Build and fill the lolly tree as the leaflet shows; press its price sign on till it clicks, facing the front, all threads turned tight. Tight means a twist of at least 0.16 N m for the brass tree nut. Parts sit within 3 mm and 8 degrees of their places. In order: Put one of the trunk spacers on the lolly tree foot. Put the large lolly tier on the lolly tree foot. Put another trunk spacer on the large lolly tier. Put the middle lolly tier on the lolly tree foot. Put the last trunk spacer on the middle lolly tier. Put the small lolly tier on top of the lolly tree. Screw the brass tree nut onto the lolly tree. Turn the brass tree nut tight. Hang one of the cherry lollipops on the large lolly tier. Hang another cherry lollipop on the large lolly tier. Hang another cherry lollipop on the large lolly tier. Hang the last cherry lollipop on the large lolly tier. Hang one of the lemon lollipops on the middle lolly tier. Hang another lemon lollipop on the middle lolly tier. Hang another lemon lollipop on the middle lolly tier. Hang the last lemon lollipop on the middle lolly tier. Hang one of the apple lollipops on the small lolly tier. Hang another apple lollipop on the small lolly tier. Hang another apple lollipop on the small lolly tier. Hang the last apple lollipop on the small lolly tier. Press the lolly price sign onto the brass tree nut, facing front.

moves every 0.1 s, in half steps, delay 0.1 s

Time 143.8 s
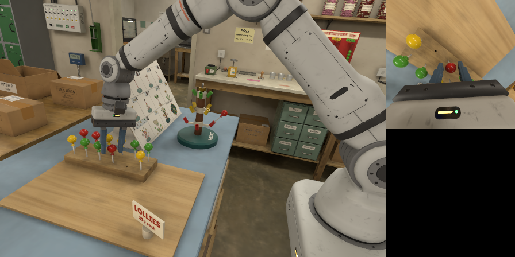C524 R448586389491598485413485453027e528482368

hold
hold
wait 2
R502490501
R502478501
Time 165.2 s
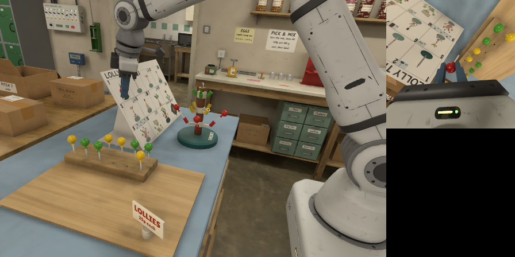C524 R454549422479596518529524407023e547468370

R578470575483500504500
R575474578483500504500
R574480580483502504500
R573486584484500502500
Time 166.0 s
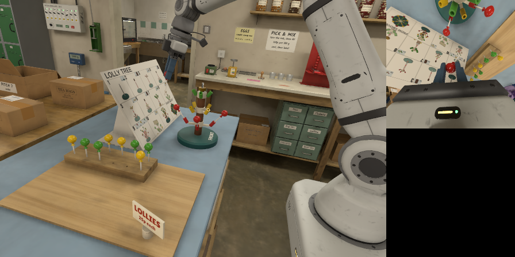C524 R484542454473596496528503404023e559469388

R572522581484500502500
R573532579485500501500
R575538573485502501500
R574544565485500501500
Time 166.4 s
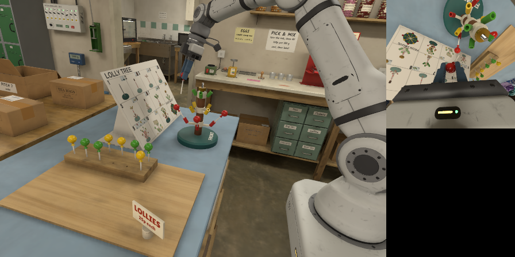C524 R497546468472595486527494404023e561475398

R571548555487500501500
R563550541490500503500
R555548530493502502500
R545544517
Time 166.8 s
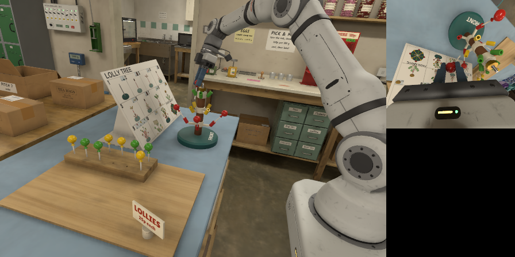C524 R512556480470593477527485405023e566484411

R535538509
R524528505
R515516501
R506508500
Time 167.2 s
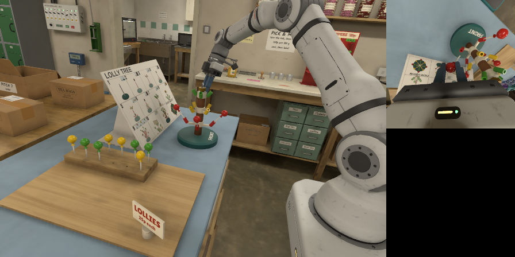C524 R519563482470592476527484405023e568485413

hold
hold
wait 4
R498506495503498499500
R497512490503498497500
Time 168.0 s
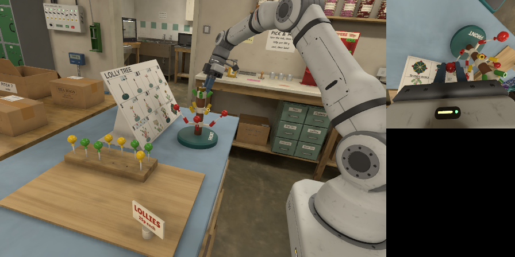C524 R519564482470593476527484405023e568484413

R493520485505498498500
R492524482505498498500
R494524483
R498520484501500498500
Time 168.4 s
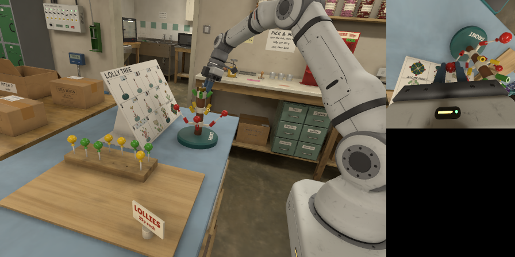C524 R518568479472594479528487405023e567483410

R499520487
R498522484
R497520486
R498516489
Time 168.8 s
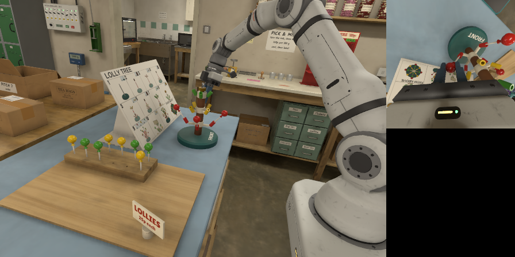C524 R517573476473594479528487405023e567482410

hold
hold
hold
R501500498500500500514
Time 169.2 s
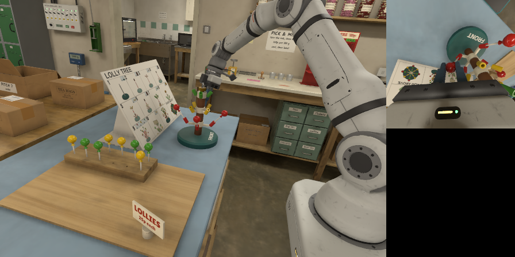C524 R517574475473594479528487405023e566482409

hold
hold
hold
hold
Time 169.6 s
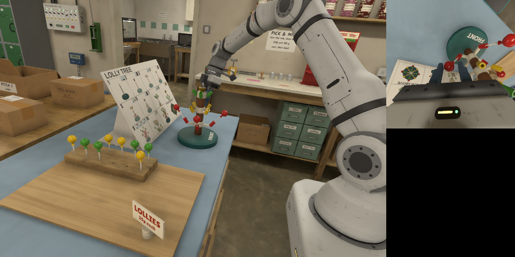C524 R517574475473594479528487405037e566482409

hold
R501490503
R505480504
R502458507
R494442504
R471430497503500499500
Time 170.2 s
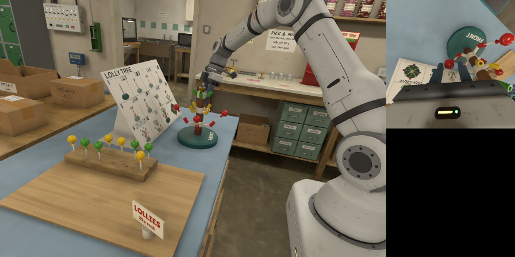C524 R517569476473594479528487405037e567480408

R447434482
R426446465504498495500
R415464453505498493500
R414484439507498492500
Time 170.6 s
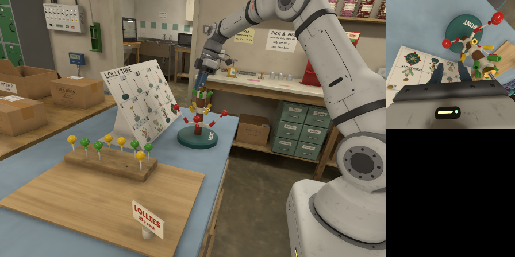C524 R506557472475595481528488405037e562478403

R417496432507498492500
R422506425508498490500
R426512420508498490500
R431520418508496490500
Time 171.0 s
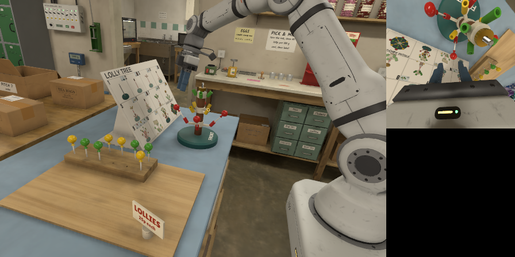C524 R490556458482597486529492405037e554475394

R436524416508496490500
R438526414507498492500
R439528413507498492500
R442532410507498492500
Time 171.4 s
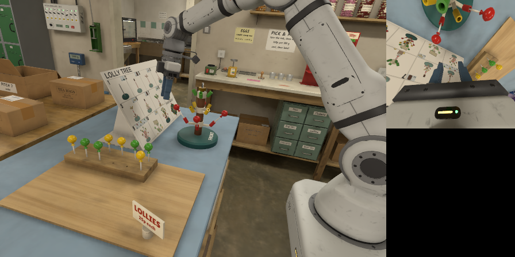C524 R477561441488599491530495405037e547474385

R445534408507498492500
R447534409507498492500
R448532412505496491500
R451530415505496491500
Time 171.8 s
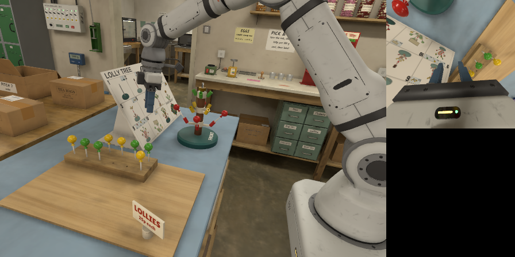C524 R467567425494600496531498405037e542474379

R453526420505498491500
R461522429
R465520440503500497500
R470516454
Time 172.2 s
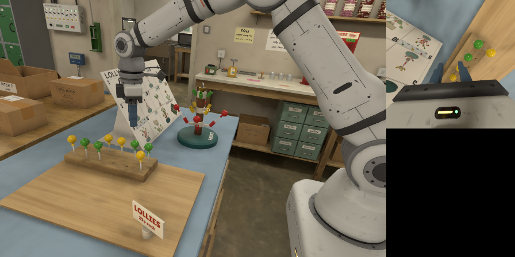C524 R457573408500600499533500405037e533478371

R476514463
R483512476
R490508486
R496502494
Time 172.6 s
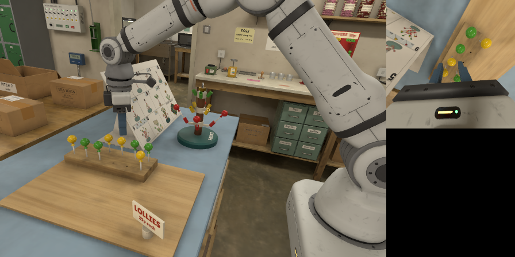C524 R452576401500600500533500405037e530479369

hold
hold
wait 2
R500510500
R500524500
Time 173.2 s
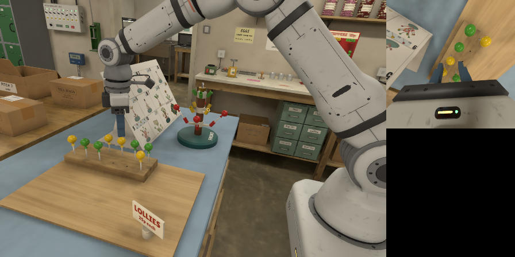C524 R452576401500600500533500405037e530480369

R503538499
R503542499
R503538499
R500526500
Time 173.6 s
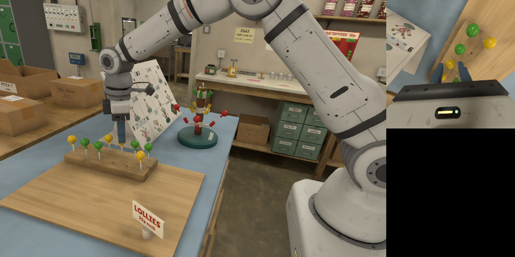C524 R452584401500600500533500405037e528482369

R500512500
R500504500
hold
R500500500500498500463
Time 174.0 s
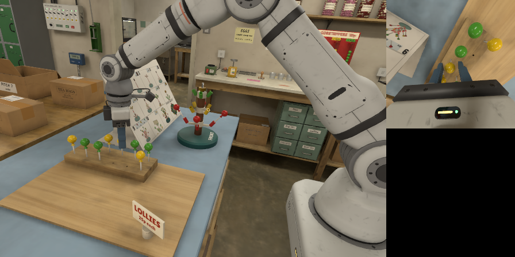C524 R452586401500600500533500405037e527483370

hold
R500498500500500500500
hold
hold
